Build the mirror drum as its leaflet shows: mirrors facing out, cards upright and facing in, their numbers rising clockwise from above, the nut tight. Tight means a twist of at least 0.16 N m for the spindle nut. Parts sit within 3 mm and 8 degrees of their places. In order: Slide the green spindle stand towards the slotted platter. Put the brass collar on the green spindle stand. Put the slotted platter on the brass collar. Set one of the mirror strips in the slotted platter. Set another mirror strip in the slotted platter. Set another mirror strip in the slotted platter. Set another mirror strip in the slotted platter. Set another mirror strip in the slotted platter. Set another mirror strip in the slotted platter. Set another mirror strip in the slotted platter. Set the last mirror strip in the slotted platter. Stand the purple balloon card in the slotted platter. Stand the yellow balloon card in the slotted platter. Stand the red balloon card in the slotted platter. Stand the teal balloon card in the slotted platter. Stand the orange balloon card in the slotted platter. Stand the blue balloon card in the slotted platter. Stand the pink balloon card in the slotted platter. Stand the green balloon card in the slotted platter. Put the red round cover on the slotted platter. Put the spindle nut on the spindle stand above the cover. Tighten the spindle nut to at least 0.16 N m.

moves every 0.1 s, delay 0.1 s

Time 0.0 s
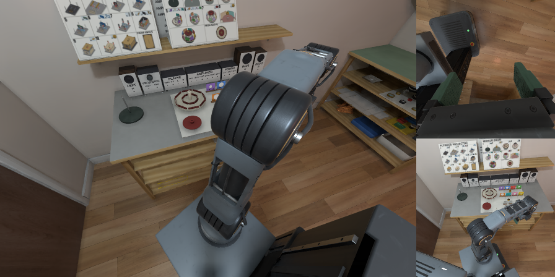C551 R570599353499600500574501567094e517538288 E458551

hold
E510497
E536488
E569477
E598468
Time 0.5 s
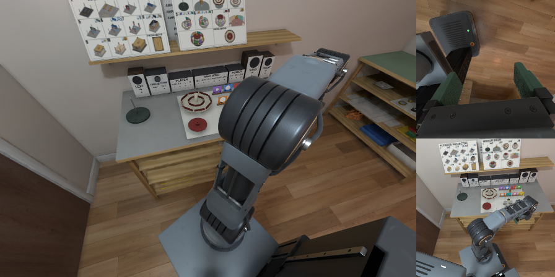C549 R585600344499600500582501558094e524539286 E465549

E612463
E606465
E580474
hold
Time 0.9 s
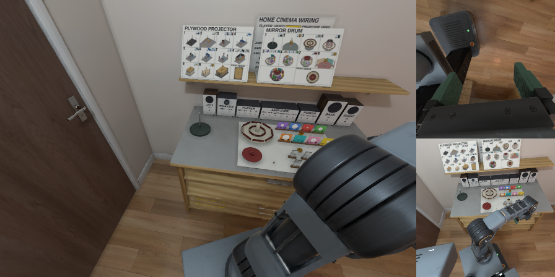C541 R622603300499600500598501521094e543541271 E488541

hold
hold
hold
hold
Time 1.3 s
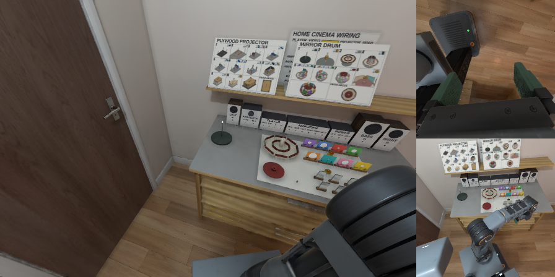C539 R629603286499600500600501510094e548542265 E494539

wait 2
R500498500
R500492500e500492500
R500484500e500483500
R500480500e500478500
R500483500e500481500
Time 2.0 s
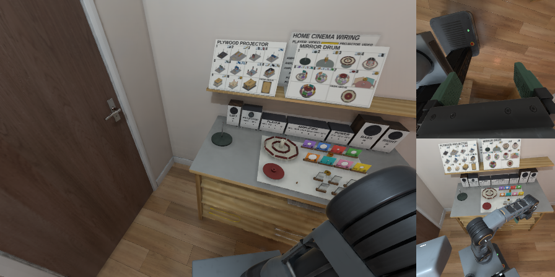C539 R629603286499600500600501510094e548541265 E494539

R500490500e500489500
hold
hold
hold
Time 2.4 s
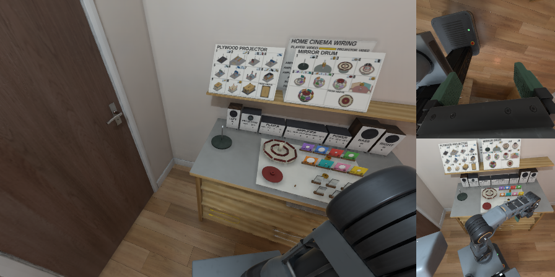C539 R629603286499600500600501510094e548542265 E494539

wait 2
B500500496
B500500490
B500500481
B500500474
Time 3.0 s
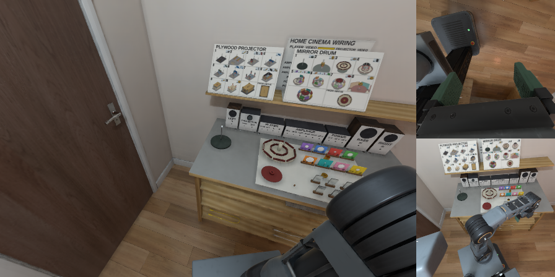C539 R629603286499600500600501510094e548542265 E494539

B500500468
B500500462
B500500455
R500500499 B500500449
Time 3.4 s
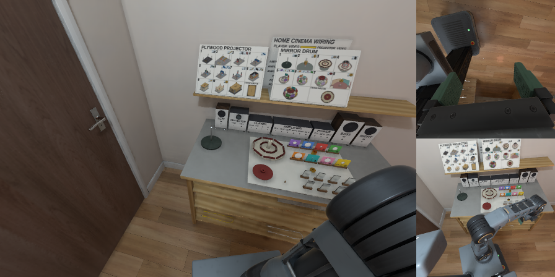C539 R629603286499600500600501510094e548542265 E494539

B500500444
B500500439
B500500434
B500500430
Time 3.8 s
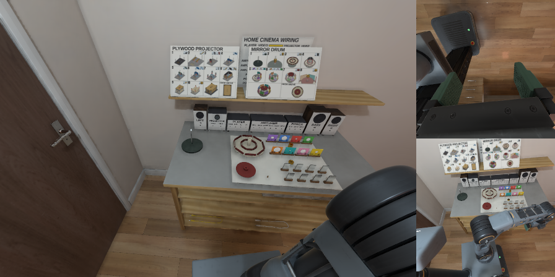C539 R629603286499600500600501510094e548542265 E494539

B500500426
B500500422
B500500420
B500500417
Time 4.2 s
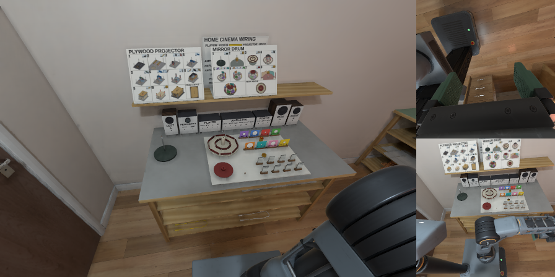C539 R629603286499600500600501510094e548542265 E494539

B500500415
B500500414
B500500414
B500500414
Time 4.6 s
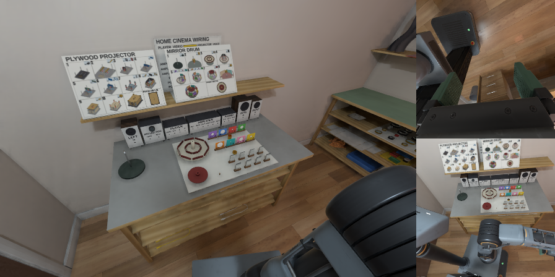C539 R629603286499600500600501510094e548542265 E494539

B500500414
B500500415
B500500417
B500500421
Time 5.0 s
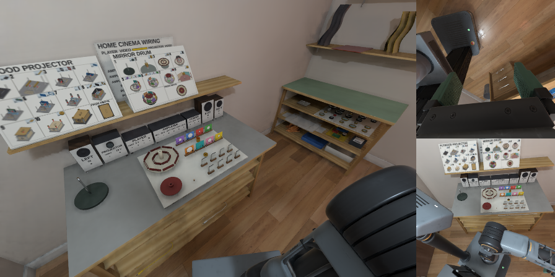C539 R629603286499600500600501510094e548542265 E494539

B500500424
B500500427
B500500431
B500500435
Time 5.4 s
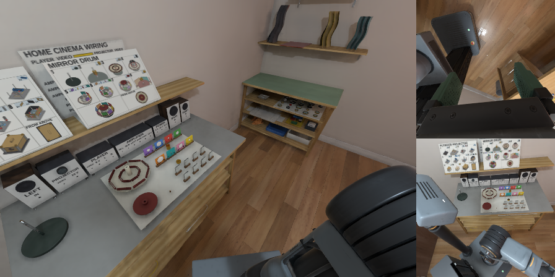C539 R629603286499600500600501510094e548542265 E494539

B500500441
B500500446
B500500452
B500500458
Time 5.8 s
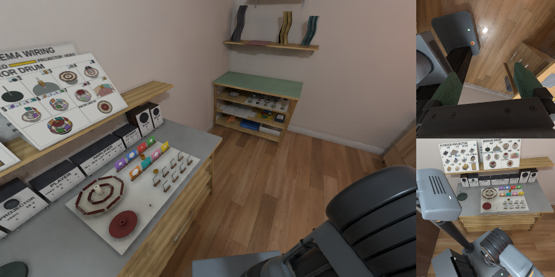C539 R629603286499600500600501510094e548542265 E494539

B500500465
B500500472
R500500501 B500500478
B500500485
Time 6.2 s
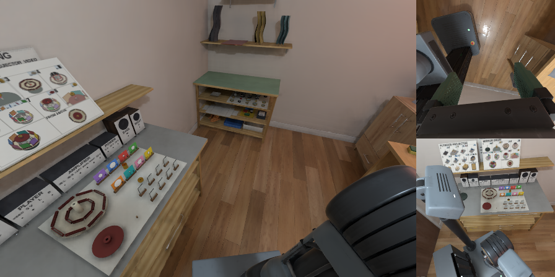C539 R629603286499600500600501510094e548542265 E494539

B500500492
B501500500
B504500508
B508500518
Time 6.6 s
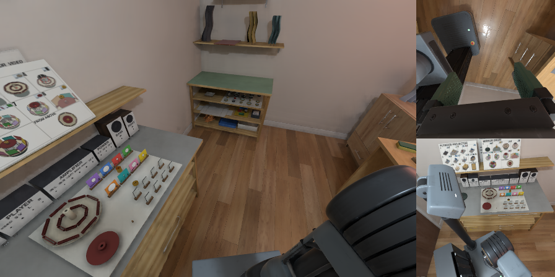C539 R629603286499600500600501510094e548542266 E494539

B513500528
R500500501 B517501537
B521501545
R499500502 B524501552
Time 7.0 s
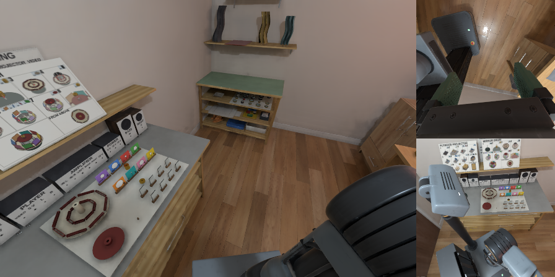C539 R629603286499600500600501510094e547542267 E494539

B528502557
B531502565
B534502569
B536502573
